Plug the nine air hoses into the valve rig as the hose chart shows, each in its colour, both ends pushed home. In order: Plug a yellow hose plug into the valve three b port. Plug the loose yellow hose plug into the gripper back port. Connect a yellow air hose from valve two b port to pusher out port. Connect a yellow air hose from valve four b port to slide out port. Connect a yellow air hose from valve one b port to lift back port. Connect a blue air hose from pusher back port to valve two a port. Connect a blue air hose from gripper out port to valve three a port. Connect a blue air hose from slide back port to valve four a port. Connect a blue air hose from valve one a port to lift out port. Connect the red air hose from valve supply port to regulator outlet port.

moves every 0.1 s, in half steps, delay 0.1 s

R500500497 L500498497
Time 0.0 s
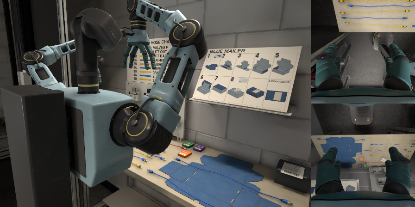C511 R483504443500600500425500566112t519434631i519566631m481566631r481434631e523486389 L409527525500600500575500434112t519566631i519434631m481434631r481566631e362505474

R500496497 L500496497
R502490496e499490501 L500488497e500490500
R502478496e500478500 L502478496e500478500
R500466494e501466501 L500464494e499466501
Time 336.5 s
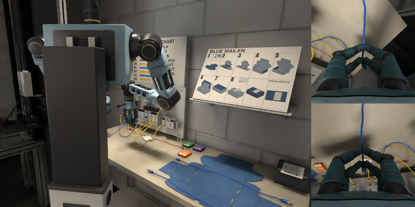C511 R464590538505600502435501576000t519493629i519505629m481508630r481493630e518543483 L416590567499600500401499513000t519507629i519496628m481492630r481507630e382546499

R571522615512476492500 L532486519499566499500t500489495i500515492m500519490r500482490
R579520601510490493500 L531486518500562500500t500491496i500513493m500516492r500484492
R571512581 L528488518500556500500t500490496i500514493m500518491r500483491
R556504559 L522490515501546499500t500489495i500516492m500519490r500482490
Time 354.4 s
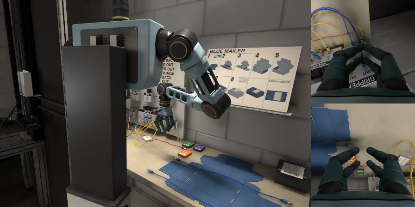C511 R514589497500600500424500565015t519484631i519515631m481516631r481485631e561540437 L444566605495595530440473575000t519506630i519496630m481492631r481506630e410528523

hold
hold
hold
Lr500479488
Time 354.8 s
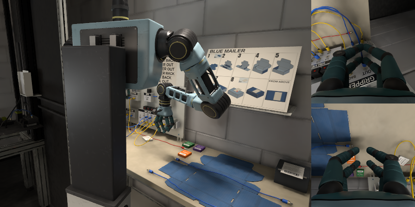C511 R514589496500600500424500565015t519484631i519515631m481516631r481485631e561540437 L444566606495595530440473575000t519506630i519496630m481492631r481506630e410528523

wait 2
L504498502t500486492i500522487m500525485r500477486
L507498504t500485492i500523486m500526484r500475485
L510498507i500522486r500476485
L511498509t500489495i500517491m500520489r500482490
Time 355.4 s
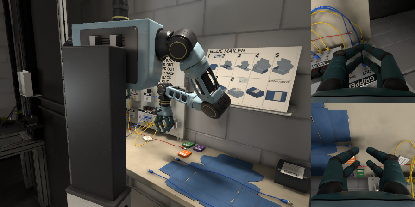C511 R514589496500600500424500565015t519484631i519515631m481516631r481485631e561540437 L445567606495595530440473575000t519506630i519496630m481492631r481506630e411527523

L511498509t500493497i500511494m500514493r500488494
L513498507t500497499i500505498m500508497r500494498
L514498509
L515498510
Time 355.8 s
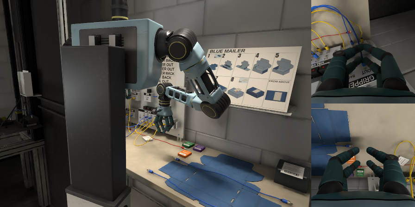C511 R513589496500600500424500565015t519484631i519515631m481516631r481485631e561540437 L445566607495595530440473575000t519506630i519495630m481491631r481506630e412526524

hold
L514500506
hold
hold
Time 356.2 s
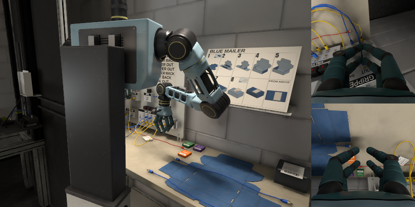C511 R513589496500600500424500565015t519484631i519515631m481516631r481485631e561540437 L446566607494595530439473575000t519507630i519495630m481494630r481504630e414525525

hold
L514498506
L513496505
hold
L514496506
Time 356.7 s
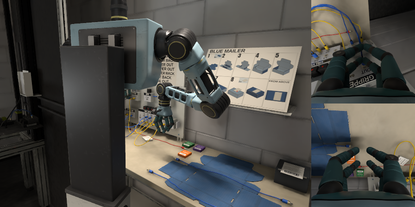C511 R513589496500600500424500565015t519484631i519515631m481516631r481485631e561540437 L446566607494595530439473575000t519507630i519495630m481494630r481504630e414525525

L514494506m500506497
hold
L515496507
Lt500495498i500507497m500507497r500494497
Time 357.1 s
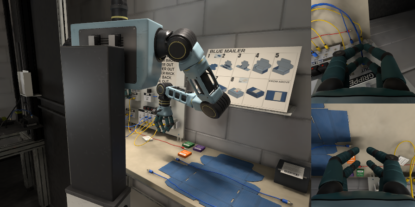C511 R514589496500600500424500565015t519484631i519515631m481516631r481485631e561540437 L446566608494595530439473575000t519507630i519495630m481494630r481504630e414525525

L514496506t500494497i500508496m500509496r500493496
L514498506t500493497i500510495m500510495r500491495
Lm500511495
Li500511495
Lt500492497m500512495r500489495
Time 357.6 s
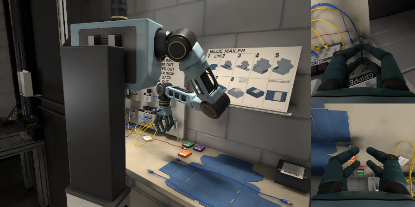C511 R513589496500600500424500565015t519484631i519515631m481516631r481485631e561540437 L446565608494595530439473575000t519506630i519495630m481495630r481504629e414525526

Lt500495498i500508497m500508497r500493497
Li500507497m500506497r500494497
Li500508496m500508496r500492497
L513498505t500494498i500509496
L508498500t500498498i500505497m500504497r500496498
L504498496t500504500i500496500m500496500r500505500
L503500494t500508501i500491501m500491501r500510501
R506500497 L502496493t500508501i500490501m500492501r500511501
